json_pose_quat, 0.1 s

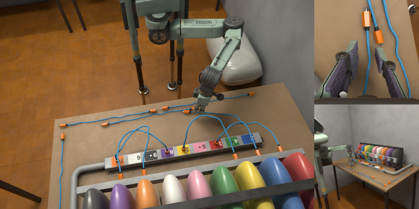R 621 121 70, -5 -10 -99, -93 38 0, 30. Base. Camera 1200 -120 1078, -53 4 -85, 16 99 -5
{"arm": {"position": [0.621, 0.121, 0.070], "rotation": [0.046, 0.557, -0.829, 0.028], "gripper": 0.030}, "base": [0.000, 0.000, 0.000]}

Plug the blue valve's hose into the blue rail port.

{"arm": {"position": [0.620, 0.122, 0.066], "rotation": [0.046, 0.558, -0.828, 0.028]}}
